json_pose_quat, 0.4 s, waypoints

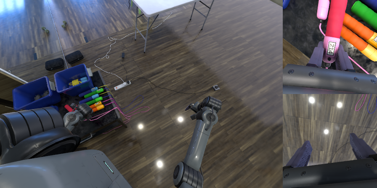R 579 -107 169, 0 0 -100, 0 100 0, 94. L 40 466 93, -26 30 -92, 97 10 -24, 32. Base. Head 43 66. Camera 204 40 899, 30 28 -91, 68 -73 0
{"right": {"position": [0.579, -0.107, 0.169], "rotation": [0.000, 0.000, 1.000, 0.000], "gripper": 0.094}, "left": {"position": [0.040, 0.466, 0.093], "rotation": [0.200, -0.670, -0.715, -0.022], "gripper": 0.032}, "base": [0.000, 0.000, 0.000], "head": [0.752, 1.152]}

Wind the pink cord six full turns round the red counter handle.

{"left": {"position": [0.117, 0.422, 0.105], "rotation": [0.150, -0.649, -0.744, -0.050], "gripper": 0.020}, "head": [0.749, 1.151]}
